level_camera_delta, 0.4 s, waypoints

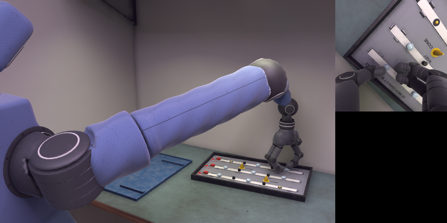R 468 608 1295, 0 100 0, -96 0 -26, 22, tips 0 -23 161, 15 22 160, -15 22 160. Base. Camera 635, -1 26 97, 100 3 0

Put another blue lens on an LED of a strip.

R450470510500500501502t500500498i500500500m500500500 B500500500
